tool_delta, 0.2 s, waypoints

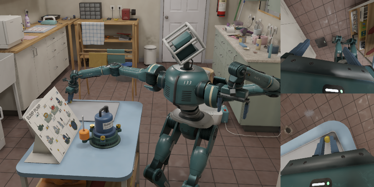R -525 892 2000, -26 96 9, 31 0 95, 19. L 423 606 1215, 0 100 0, -80 0 59, 110. Base. Camera 924, 0 39 92, 100 0 0

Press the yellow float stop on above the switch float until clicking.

R494485480500500500481 L500500500
